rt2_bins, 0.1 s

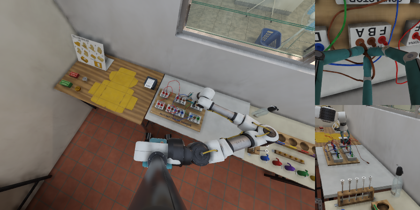R 485 -250 160, 27 25 -93, 69 62 37, 6, tips 0 -14 200, 6 3 200, -6 3 200. Base. Camera 40 -6 1109, 36 3 -93, 8 -100 -1

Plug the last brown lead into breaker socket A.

0 137 130 123 128 128 128 255 128 128 128 128 128 128 128 128 128 128 128 128
